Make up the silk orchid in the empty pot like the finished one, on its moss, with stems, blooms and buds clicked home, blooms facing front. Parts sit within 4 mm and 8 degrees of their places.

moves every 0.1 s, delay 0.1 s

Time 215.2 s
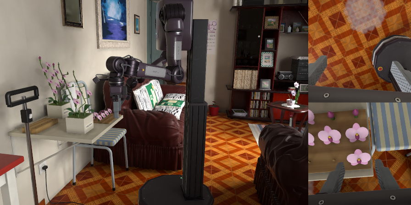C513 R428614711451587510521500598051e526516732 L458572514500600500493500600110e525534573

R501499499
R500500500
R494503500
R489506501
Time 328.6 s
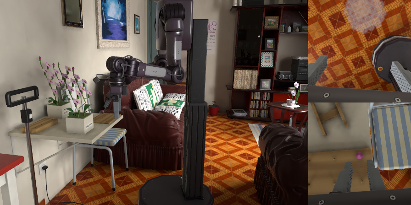C513 R402615717451587510521500598024e510527715 L458572514500600500493500600110e525534573

hold
hold
R500499499
hold
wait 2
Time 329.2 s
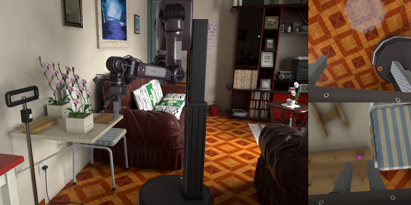C513 R402615716451587510521500598024e510527715 L458572514500600500493500600110e525534573

R498506501
R494512502
R492515502
R491516502
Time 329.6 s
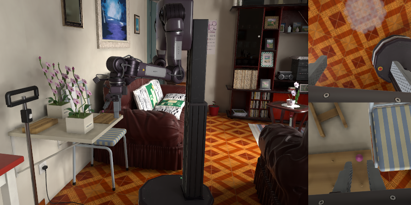C513 R399620717451587510521500598024e505528713 L458572514500600500493500600110e525534573

R492514501
R494511501
R496509501
R497508501
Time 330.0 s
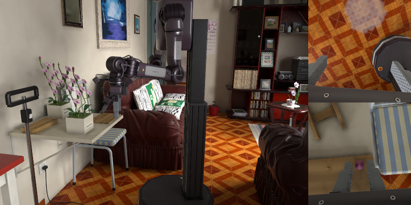C513 R396626718451587510521500598024e498527710 L458572514500600500493500600110e525534573

R498504500
hold
hold
R502499500501500500494
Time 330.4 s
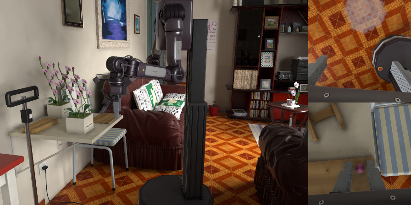C513 R395627718451587510521500598024e496527709 L458572514500600500493500600110e525534573

hold
hold
R501500500500500500494
hold
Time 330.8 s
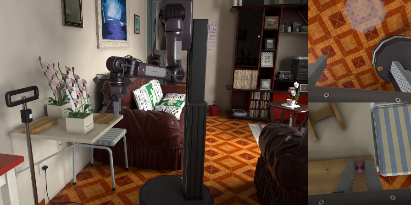C513 R395627718451587511521499598015e497527709 L458572514500600500493500600110e525534573

R501499500500500500495
hold
R501499500500500500495
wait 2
R500492500
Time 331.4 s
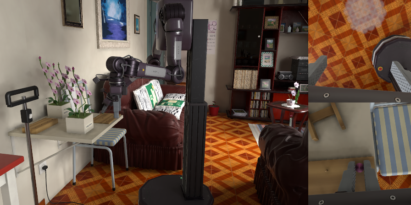C513 R395627718451587511521499598013e497527709 L458572514500600500493500600110e525534573

R499482500
R496470496
R491461492
R486456487
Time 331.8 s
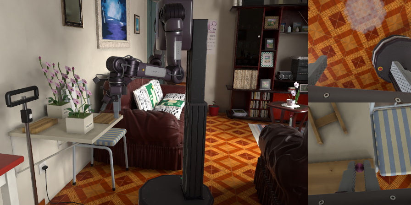C513 R394617716451587511521499598013e501527712 L458571514500600500493500600110e525534573

R482454483
R481453479e491499499
R481455477e488499497
R482456476e486500493
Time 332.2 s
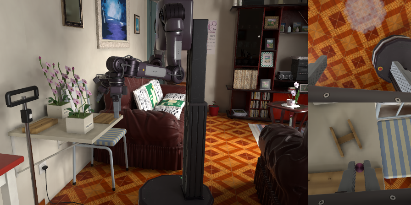C513 R386597709451587511521499598013e499527712 L458572514500600500493500600110e525534573

R482456474499499500500e484500490
R483456473
R484457471
R484459470
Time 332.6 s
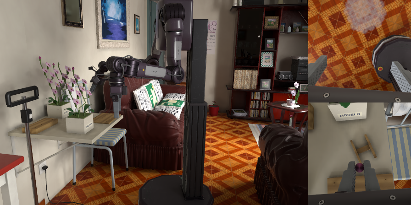C513 R378578697451587510520500598013e492527707 L458572514500600500493500600110e525534573

R484459468
R485460467
R486461467
R487461466
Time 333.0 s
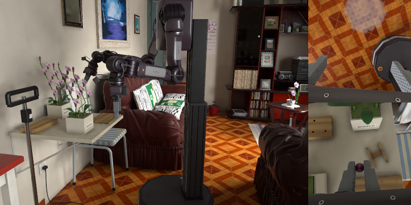C513 R370560683451587510520500598013e482525700 L458572514500600500493500600110e525534573

R488461465
R488462463
R489463463
R490464462
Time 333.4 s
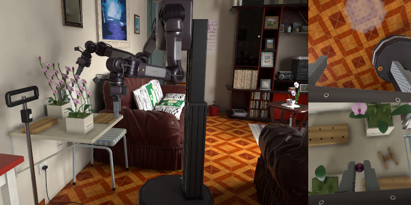C513 R364543666451587510520500598013e471520691 L458572514500600500493500600110e525534573

R491465461
R491466460
R492467459
R493468458
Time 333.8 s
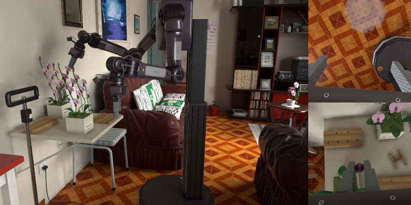C513 R360528649451587510520500598013e460511682 L458572514500600500493500600110e525534573

R493470457
R494473456
R496476455
R498485460
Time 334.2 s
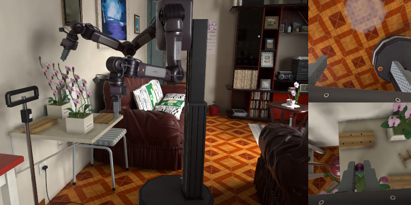C513 R356516629451587511521500598013e452498670 L458572514500600500493500600110e525534573

R499495468
R500507482
R501513494
R501510502
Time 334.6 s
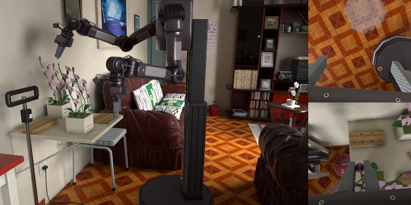C513 R355516616451587511521499598013e451494664 L458572514500600500493500600110e525534574

R501503503
hold
hold
hold
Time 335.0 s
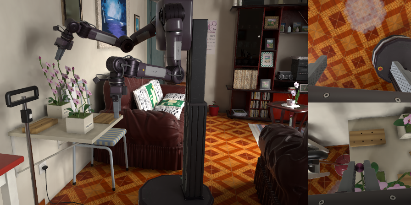C513 R355518617451587510520500598013e452495664 L458572514500600500493500600110e525534574

hold
R502499503
hold
R502499503
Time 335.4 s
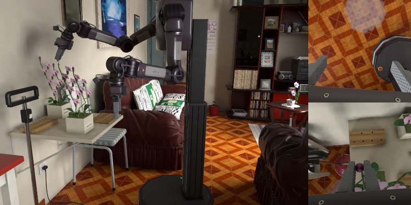C513 R355518617451587510520500598013e452495665 L458572514500600500493500600110e525534574

hold
R502499501
hold
R502499501500499500500
R502500501
